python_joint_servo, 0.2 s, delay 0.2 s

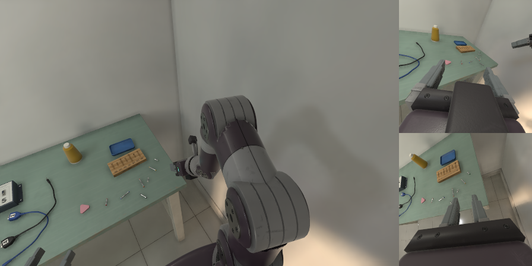R joints 18 3 67 99 -40 -36 -148, 458 -229 985, 69 17 -70, -3 -96 -27, 30. L joints 48 55 43 99 -85 -83 -10, 393 228 957, 77 -63 -13, -61 -78 12, 94. Torso joints 798. Camera 9 -42 1674, 58 -37 -73, -54 -84 0
right.servo_j([0.316, 0.054, 1.164, 1.729, -0.698, -0.632, -2.579])
right.gripper.move(0.030)
left.servo_j([0.836, 0.957, 0.745, 1.725, -1.483, -1.456, -0.166])
left.gripper.move(0.094)
torso.move(0.798)

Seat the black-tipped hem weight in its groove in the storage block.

right.servo_j([0.131, -0.036, 1.197, 1.715, -0.635, -0.632, -2.743])
